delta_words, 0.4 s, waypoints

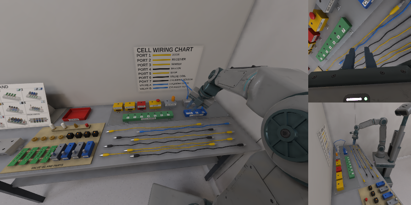R 211 384 453, -26 93 27, 78 37 -51, 22. Base. Head 14 37. Camera 578, 0 61 79, 100 0 0

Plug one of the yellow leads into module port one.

R left 161 down 48 near 6 tipnear 17 cw 13 tipleft 14 B500500500 E500500
